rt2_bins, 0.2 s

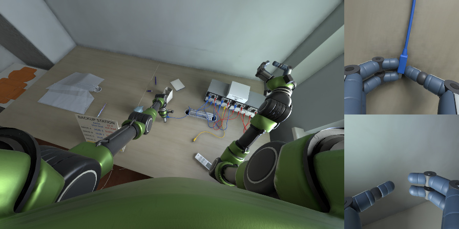R 542 -435 1346, 99 10 13, -9 99 -11, 21, tips 0 -19 129, 12 18 130, -12 19 131. L 568 50 753, 13 -16 -98, -99 5 -14, 6, tips 0 12 130, 12 -12 132, -12 -10 131. Base. Head 0 62. Camera 98 -1 1690, 47 0 -88, 0 -100 0

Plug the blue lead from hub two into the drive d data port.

0 128 128 128 128 128 128 213 128 128 128 128 128 128 128 128 128 128 128 128 128 128 128 248 128 126 127 128 129 128 128 127 127 128 128 128 128 128
